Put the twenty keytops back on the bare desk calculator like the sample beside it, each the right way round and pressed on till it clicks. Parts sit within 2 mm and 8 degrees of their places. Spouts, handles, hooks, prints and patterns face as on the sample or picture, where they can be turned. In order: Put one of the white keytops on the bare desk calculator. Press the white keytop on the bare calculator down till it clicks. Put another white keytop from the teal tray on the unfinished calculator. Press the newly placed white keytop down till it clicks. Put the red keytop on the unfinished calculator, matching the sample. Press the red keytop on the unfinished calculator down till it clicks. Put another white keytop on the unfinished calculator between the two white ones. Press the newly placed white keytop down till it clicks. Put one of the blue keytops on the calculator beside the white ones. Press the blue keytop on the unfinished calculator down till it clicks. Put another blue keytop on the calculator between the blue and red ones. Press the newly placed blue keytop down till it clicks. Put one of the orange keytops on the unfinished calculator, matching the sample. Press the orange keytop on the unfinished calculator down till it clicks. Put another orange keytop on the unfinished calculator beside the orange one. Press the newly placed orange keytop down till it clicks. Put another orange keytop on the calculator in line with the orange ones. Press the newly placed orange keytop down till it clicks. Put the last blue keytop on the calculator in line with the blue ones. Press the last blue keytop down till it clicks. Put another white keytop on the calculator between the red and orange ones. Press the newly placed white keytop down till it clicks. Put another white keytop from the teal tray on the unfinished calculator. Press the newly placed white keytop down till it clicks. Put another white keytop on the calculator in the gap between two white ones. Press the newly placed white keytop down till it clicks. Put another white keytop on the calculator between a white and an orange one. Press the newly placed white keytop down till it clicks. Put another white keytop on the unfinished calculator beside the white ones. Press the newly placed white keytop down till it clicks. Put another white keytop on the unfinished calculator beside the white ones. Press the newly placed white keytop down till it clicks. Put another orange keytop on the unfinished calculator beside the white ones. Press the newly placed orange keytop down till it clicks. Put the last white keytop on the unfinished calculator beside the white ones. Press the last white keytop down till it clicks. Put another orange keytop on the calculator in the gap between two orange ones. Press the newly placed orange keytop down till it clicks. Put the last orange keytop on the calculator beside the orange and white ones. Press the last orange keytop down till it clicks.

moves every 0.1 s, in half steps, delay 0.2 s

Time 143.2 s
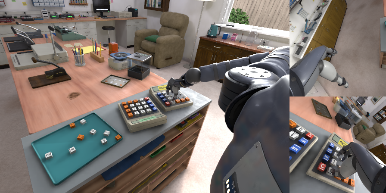C533 R547618437497600506462493592025t515519624i515574625m506544574r490540566l478539559e625538382 L437560245500600500598500480096t515512623i521394624m504394625r487393622l472396602e475543167

R474480482497510497500t501514497i502487497m500500497l501500497
R448490465500514500500t500503500i500497500m500500501r500500501l500500501
R429498453500516500500t499496501i499504501
R418502447500516500500t499499501i499501501m500500502r500500501l500500501e444528552
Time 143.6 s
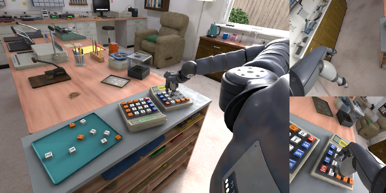C533 R541614433500600500468500595007t516531623i517563623m506544572r490540564l479539558e621536386 L437559245500600500598500480096t515512623i521394624m504394625r487393622l472396602e475543167

R417502445500518500500t499499501i499500501m500500501r500500501l501500500e430532556
R417500443500518500500t500504500i500497500r500500499
R419500444500518500500t500499500i499501500r500500501
R418500446500516500500
